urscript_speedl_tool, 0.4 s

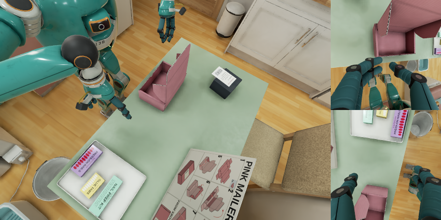R -142 507 236, 7 99 -11, -93 10 35, 126, tips 0 -73 146, 12 70 147, -12 70 147. L 54 510 612, 3 90 -43, -56 -34 -75, 14, tips 0 16 146, 12 -16 147, -12 -15 147. Base. Camera 717, 9 90 43, 99 -10 0

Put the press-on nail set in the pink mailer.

speedl(in_tool([0.150, 0.030, 0.080, -0.27, -0.10, 1.50]), a=5) # right
rq_move(0) # right
set_thumb([0.000, -0.005, -0.001]) # right
set_index([0.000, 0.004, -0.001]) # right
set_middle([0.000, 0.005, -0.001]) # right
speedl(in_tool([0.009, -0.146, 0.048, -0.56, 0.02, -0.02]), a=5) # left
rq_move(241) # left
set_thumb([0.000, -0.006, -0.002]) # left
set_index([0.000, 0.009, -0.002]) # left
set_middle([0.000, 0.004, -0.001]) # left
set_base([0.000, 0.000, 0.000])
